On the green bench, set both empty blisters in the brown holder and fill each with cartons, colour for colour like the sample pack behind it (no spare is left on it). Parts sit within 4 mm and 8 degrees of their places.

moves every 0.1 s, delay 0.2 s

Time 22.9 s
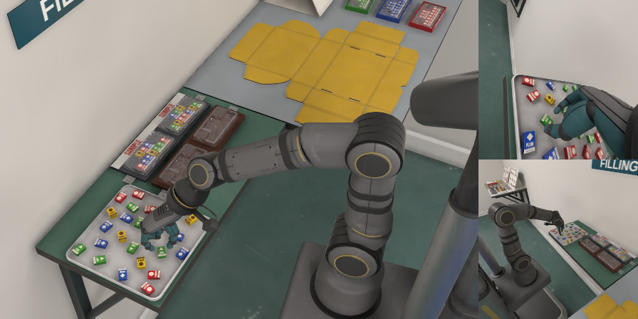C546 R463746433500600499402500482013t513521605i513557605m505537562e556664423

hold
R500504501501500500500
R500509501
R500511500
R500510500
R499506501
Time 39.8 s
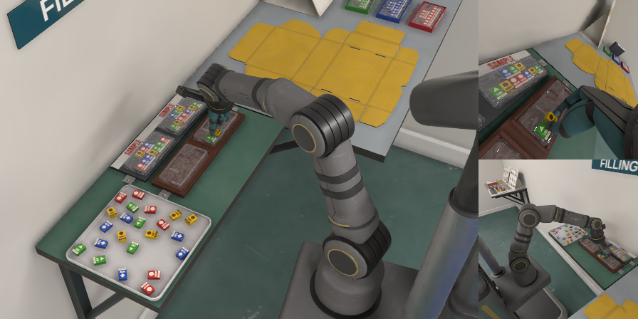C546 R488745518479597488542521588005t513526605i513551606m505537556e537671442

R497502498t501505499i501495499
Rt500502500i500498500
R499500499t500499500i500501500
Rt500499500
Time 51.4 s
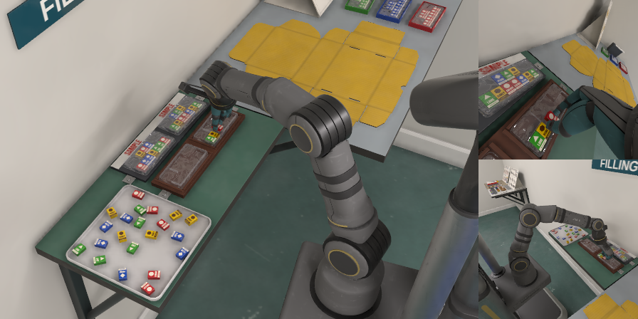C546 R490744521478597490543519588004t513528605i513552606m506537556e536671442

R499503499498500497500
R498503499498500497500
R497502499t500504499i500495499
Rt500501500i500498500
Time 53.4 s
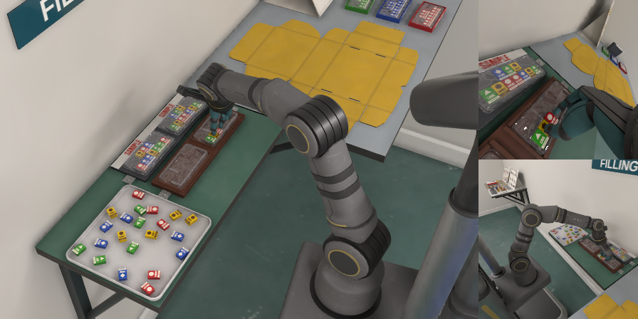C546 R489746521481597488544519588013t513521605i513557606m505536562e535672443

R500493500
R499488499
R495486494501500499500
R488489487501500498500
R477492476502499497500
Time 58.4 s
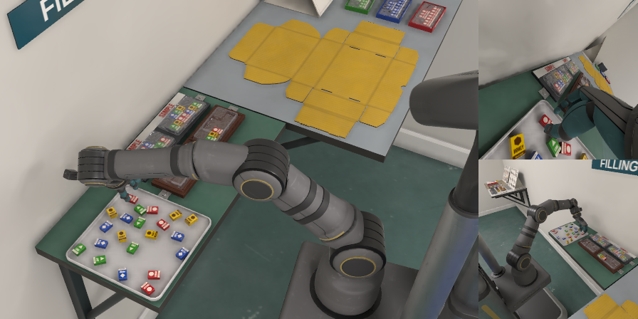C546 R443746469500600500539500592013t513521605i513557605m506536562e511684428

R500509499
R500506500
hold
hold
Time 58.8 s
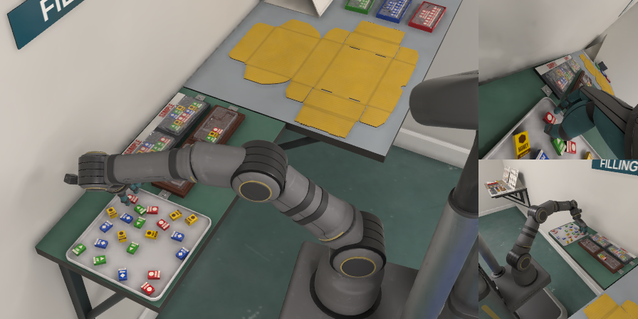C546 R443749468501600500539500592013t513521605i513557605m506536562e510685428

R500500501t500504500i500499500
Rt500506500i500496500
hold
Rt500506499i500496500
Ri500496500
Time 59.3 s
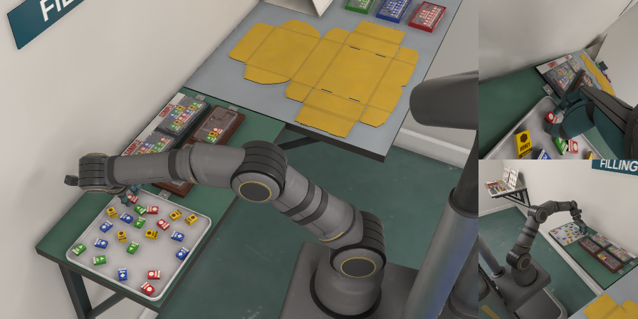C546 R443749468500600500539500592008t513525605i513555605m506536562e510685428

Rt500501500i500499500
Rt501504499i501496499
Rt501505498m500500498
Rt501507498i501495498m500500497
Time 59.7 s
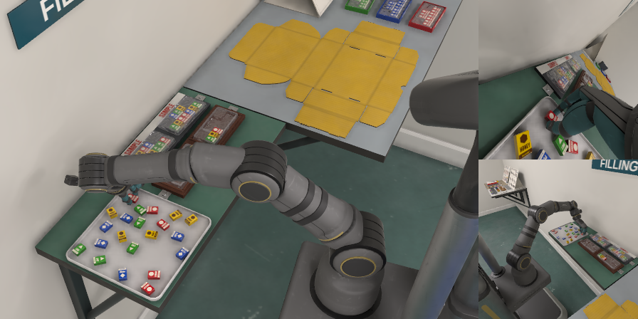C546 R443749468500600500539500592005t512527605i513553605m506536562e510685428

Rt500506499
Rt500505499m500500497
Ri500495499
Rm500500497
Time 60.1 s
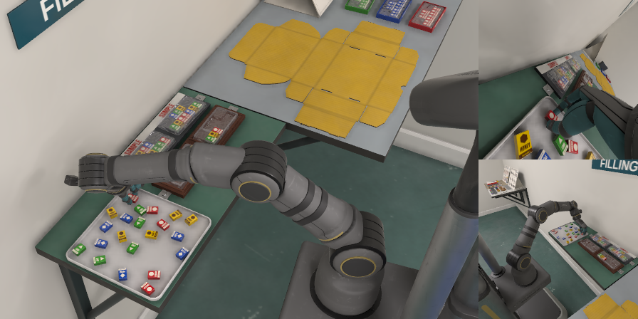C546 R443750468500600500539500592004t513528604i513553605m506536559e510685428

hold
R500499500
R500493500
R501486501
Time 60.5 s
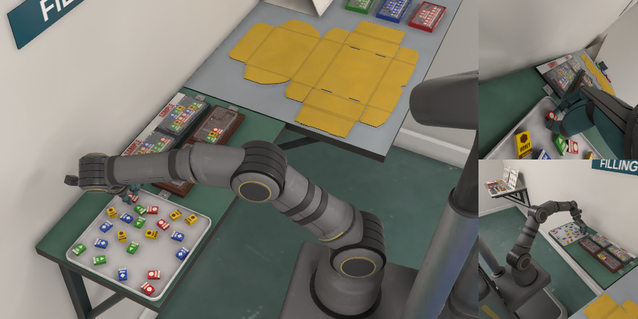C546 R443750468500600500539500592004t513528604i513553605m506537556e510685428

R505481506499500501500
R512481513499500502500
R521483524498501503500
R530484534498501504500
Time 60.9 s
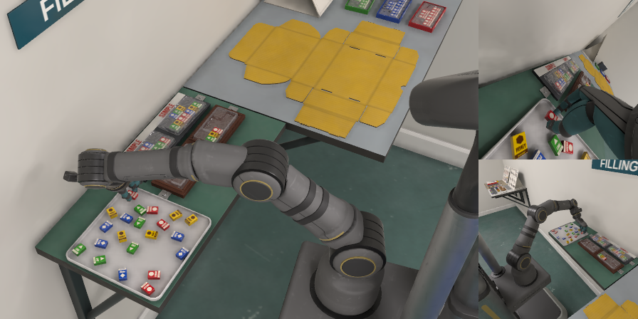C546 R444745469500600500539500592004t513528604i513553605m506537556e513683429

R538489544497502505500
R544494549496501505500
R546498552496501505500
R547500553496502506500
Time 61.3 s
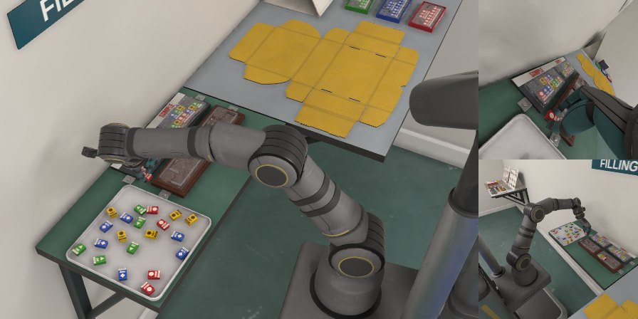C546 R454740482495600497541505591004t513528604i513553605m506537556e522675432

R547500553496502506500
R547500553496502506500
R547500553497501506500
R546502552497501506500
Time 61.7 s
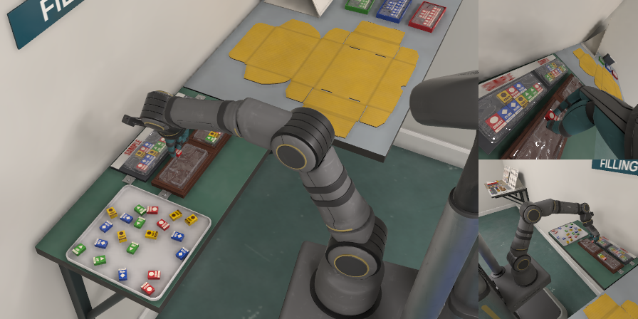C546 R470740500488599491541513590004t513528604i513553605m506537556e531671437

R542504547497501505500
R537506541497501505500
R528507531498501504500
R519506522
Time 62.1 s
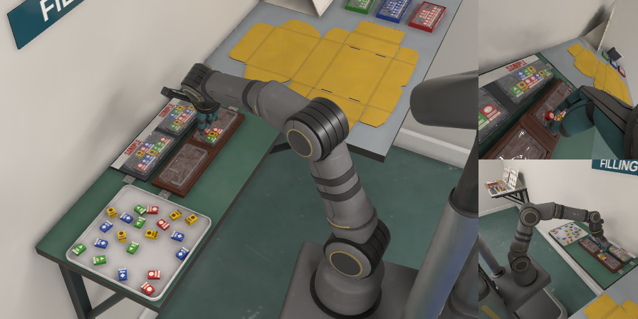C546 R485741518481597487541520589004t513528604i513553605m506537556e535671442

R510504512500501501500
hold
R501500502
hold
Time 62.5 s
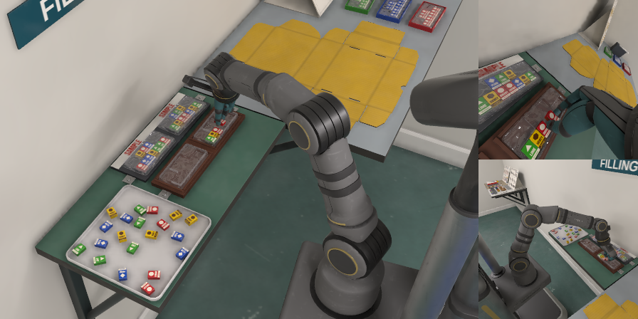C546 R491743525478597486542522588004t513528604i513553605m506537556e536672445

hold
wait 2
R499500499
hold
hold
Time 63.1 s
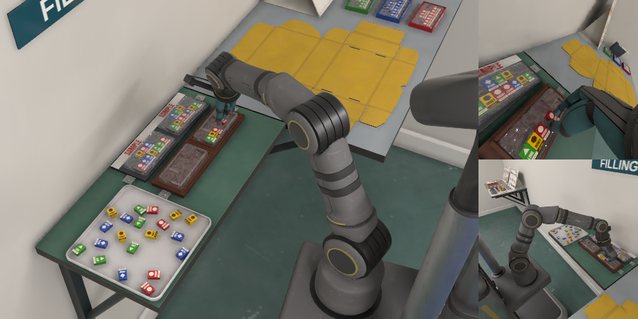C546 R492743525478597486542522588004t513528604i513553605m506537556e536672445

hold
R499502499502499500500
R499503498503499500500
R499505498503499500500
R500504499502500500500
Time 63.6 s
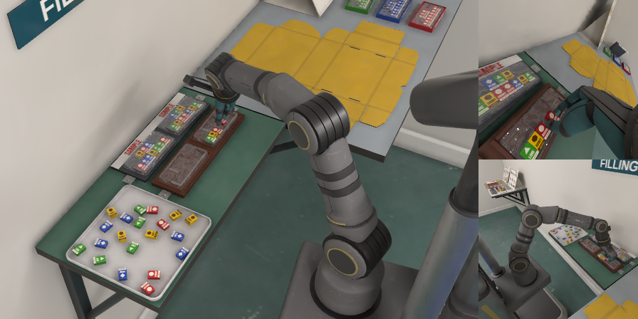C546 R491743525478597487542521588004t513528604i513553605m506537556e536672444

R501503499
R502502499
R501503499499500498500
R500503500498500497500
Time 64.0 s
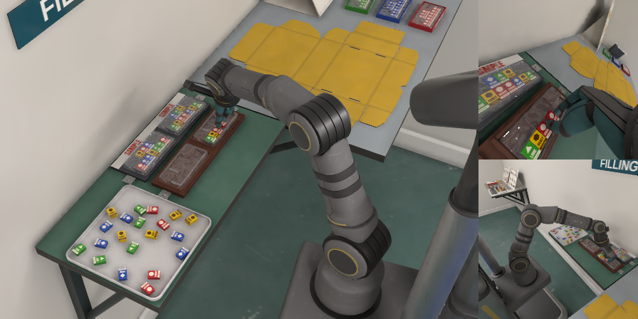C546 R491745525478597490541519589004t513528604i513553605m506537556e536671443

R498503499498500497500
R498501498t500503499i501495499
R498500498500500499500t500501500i500498500
Rt500499500i500501500
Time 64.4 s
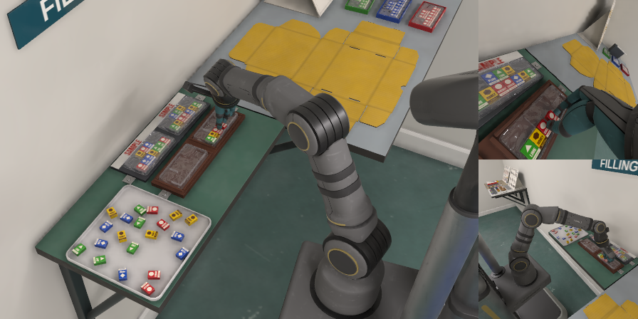C546 R492746524480597488542519589004t513528604i513553605m506537556e535672444

Rt500499500i500501500
Rt500498500i500502500
Rt500497500i500502500
Rt500497500i500503500
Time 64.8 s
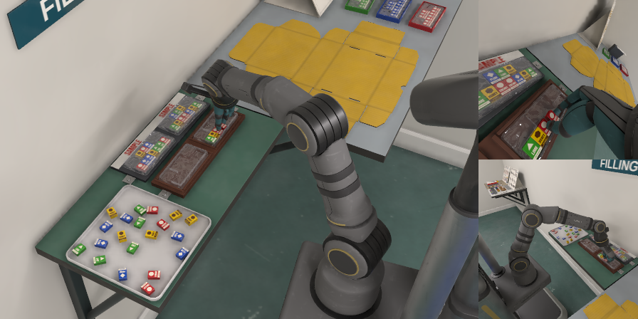C546 R491746524481597488542519589006t512527604i513555606m506536556e535672444

Rt500496500i500501500m500500502
R500500500m500500504
Rm500500505
hold
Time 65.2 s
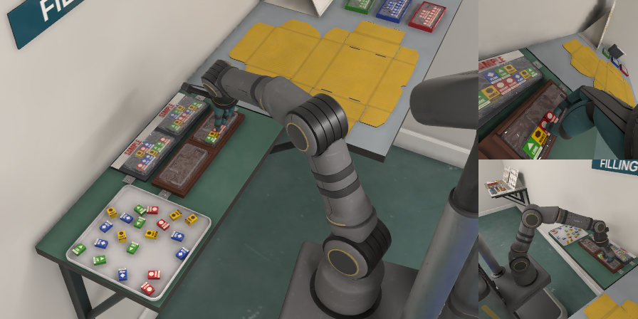C546 R491746524481597488542519589011t512523604i513557606m506536557e535672444

hold
R500494500m499500502
R499488500500499500500
R497487497500496500500m500500501
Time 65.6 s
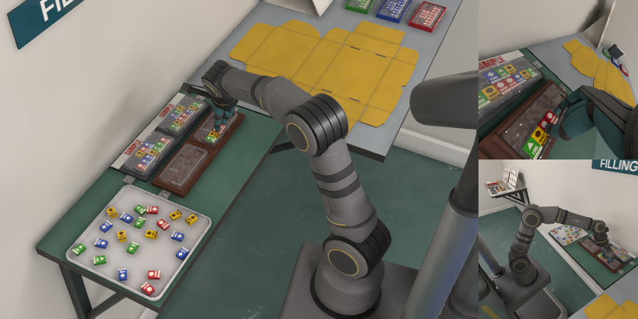C546 R491746524481597488542519589012t512522604i513557606m506536561e535672444

R494490493500490499500
R489493486501482499500
R484494481501474499500
R480496475502467499500
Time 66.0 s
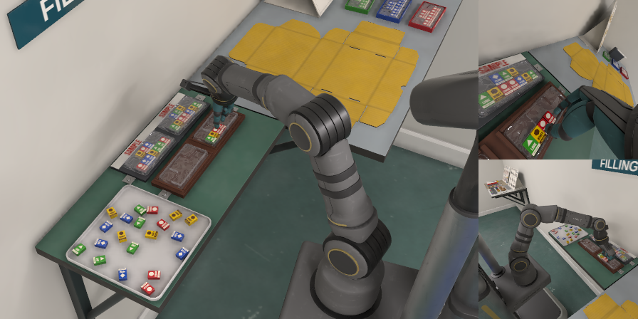C546 R490742522482598487536519592012t512522604i513557606m505536562e537670442

R477497471502462498500
R475498469503460498500
R475499468503459499500
R475500468502459500500
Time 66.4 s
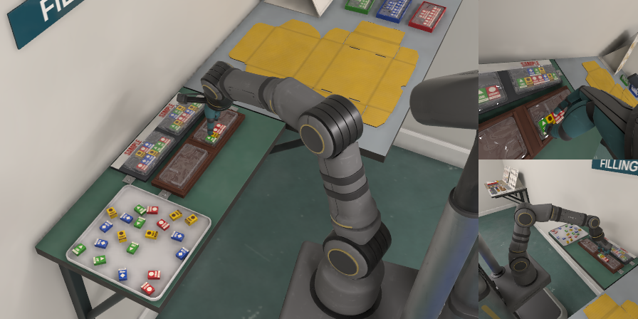C546 R483741513490598484497516599012t512522604i513557606m506536562e542668438

R475500468502458500500
R475499468503458500500
R476499468503458500500
R476499468503459501500
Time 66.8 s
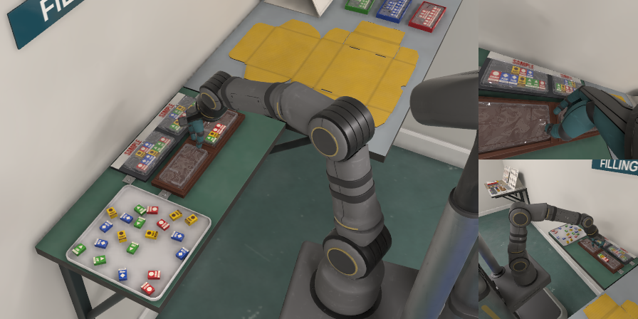C546 R475741501499599485449513585012t512522604i513557606m506536562e545667436

R476500468502459501500
R475500468502459502500
R476500468502458502500
R476500468502458502500
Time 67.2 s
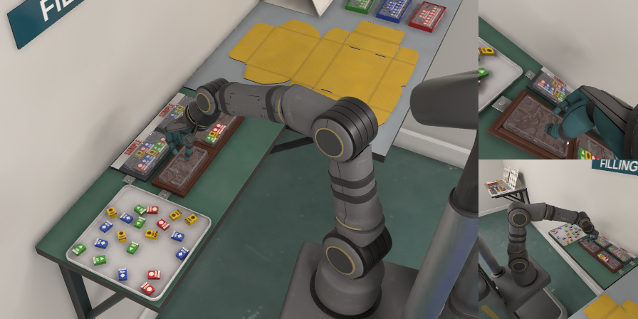C546 R467740490505599490414510551012t512522604i513557606m506536562e545667436

R476500468502458503500
R476500468502458503500
R476500468501458503500e488509519
R477500468501459503500
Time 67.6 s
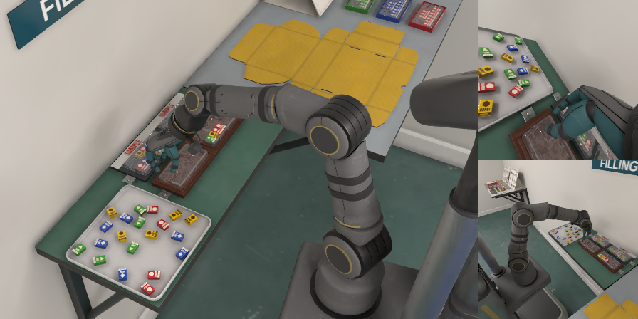C546 R459740478507600496400507503012t512522604i513557606m506536562e542668439

R477500469500459503500
R477503468500459503500
R477507468499459503500
R479510471499463503500
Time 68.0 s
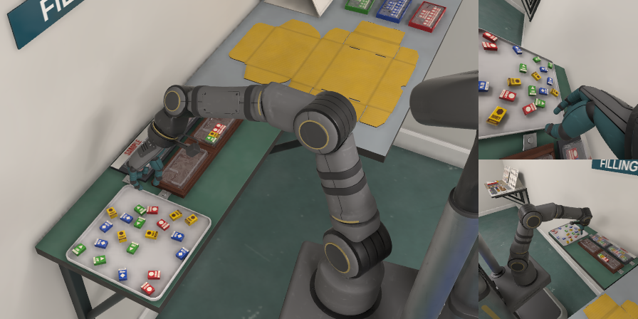C546 R451740467504600500411504454012t512522604i513557606m506536562e535673446

R481510476499468503500
R486510482499476502500
R490508487499483502500
R495505493499490501500
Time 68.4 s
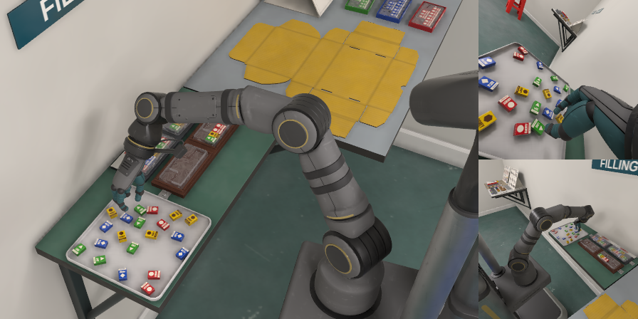C546 R444744457501600500440501420012t512522604i513557606m506536562e527680452

hold
R500501499500499500500
R500500500
hold
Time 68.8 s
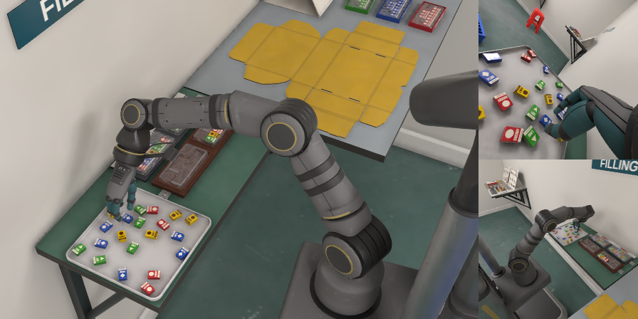C546 R442746454500600499450499414012t512522604i513557606m506536562e524682453

R500500501
R500504501
R500509501
R500511501
R500510501501501500500t500503500i500496500
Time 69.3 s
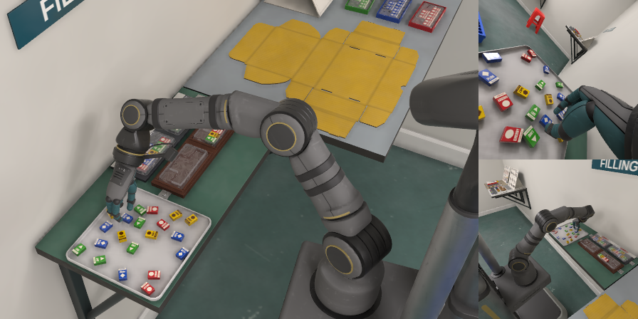C546 R442746454500600500449500414012t512522604i513557606m506536562e524682453

Rt500505500i500494500
R501502501i500494500
R501500501500500500500t500504500i500495500
Rt500501500i500497499
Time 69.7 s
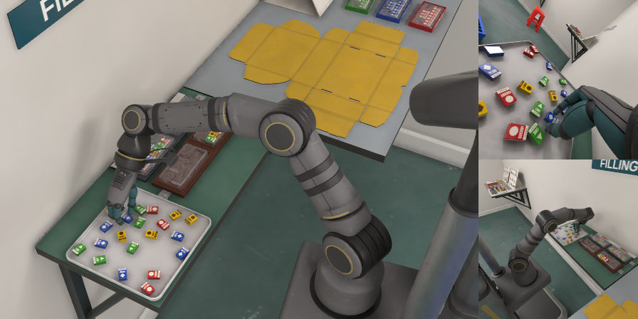C546 R442749455500600500449500414007t512525604i513553606m506536562e524683454

Rt501505499i501493498m500500499
Rt501505498m500500497
Rt501507498i501493498
R500499500m500500497
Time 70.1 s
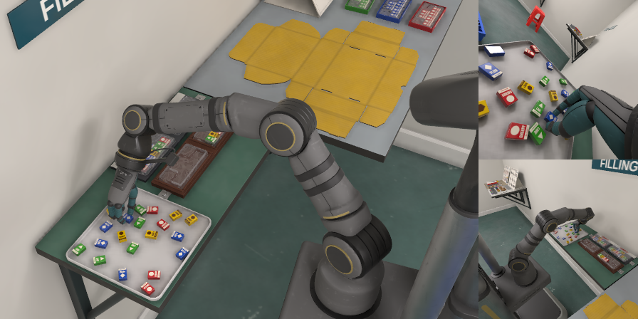C546 R442749455500600500449500414005t512526605i513551606m506536562e524683454

R500493500m500500497
R500487501
R502483504500504499500
R506483508500510499500m500501498
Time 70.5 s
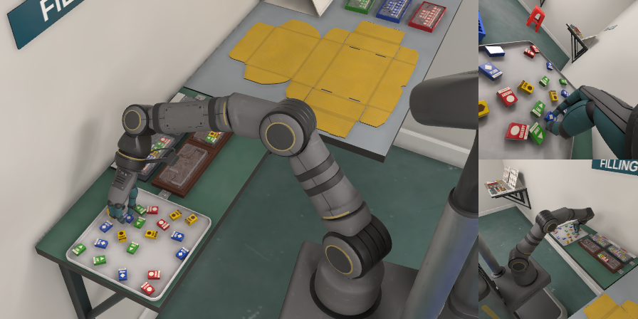C546 R442748455500600500449500414005t513526604i513551606m506536558e524682453

R511484515500519498500
R516485522501526498500
R520488528501533497500
R522492532501538497500
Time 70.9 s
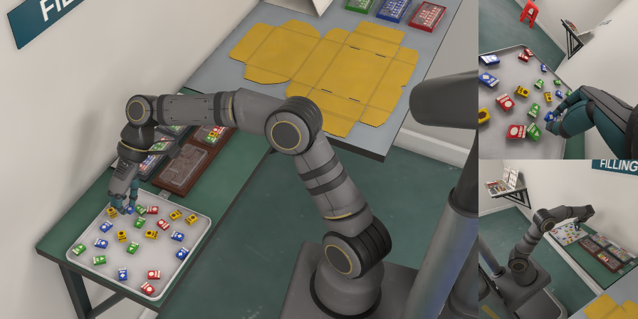C546 R444743458501600500437501422005t513526604i513551606m506537556e529678451

R524496534500540497500
R524498535499541497500
R525499535499541496500
R524500535499541496500
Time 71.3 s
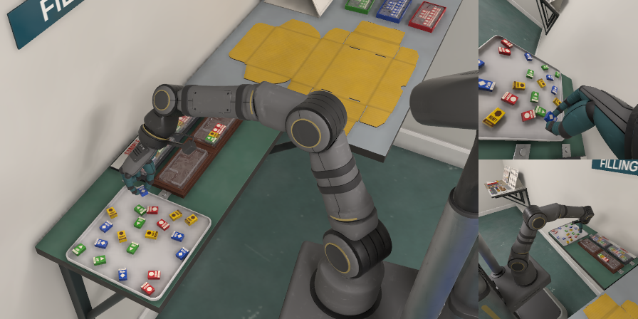C546 R452740469505600499409504458005t513526604i513551606m506538556e538671445

R525500535499541497500
R525500535498542497500
R525499535498542497500
R525499535498541497500
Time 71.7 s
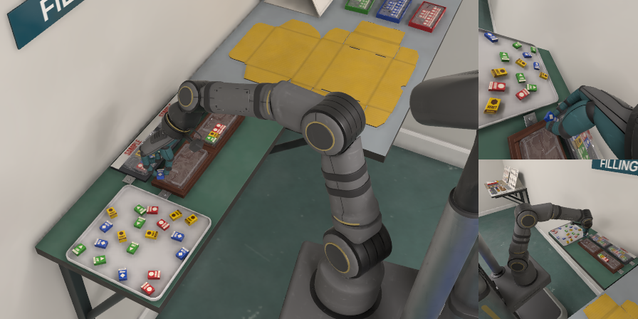C546 R461740482508600494401508507005t513526604i513551606m506538556e543668439

R525499535498541498500
R525500535497541499500
R525500536497542499500
R525500535497542499500
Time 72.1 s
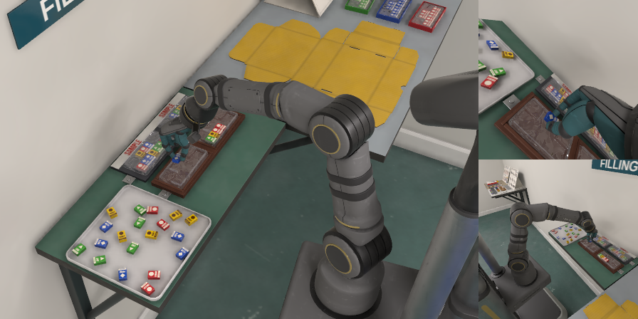C546 R469740494506599487417512554005t513526604i513551606m506538556e545667437

R525500535497542500500
R525500535497541500500
R526500535497541501500
R525500535497542501500
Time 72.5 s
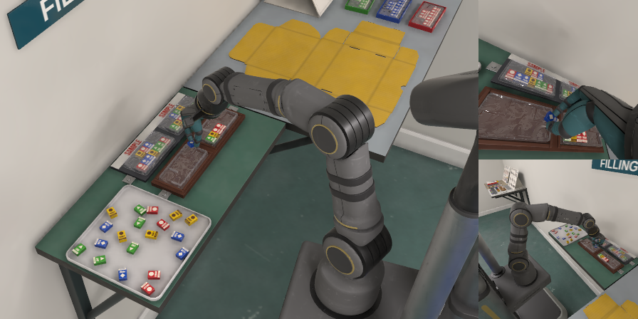C546 R478740506498598482454515587005t513526604i513551606m506538556e543667438

R526502534497542501500
R525504533497541502500
R523505530498537502500
R520505526499533502500
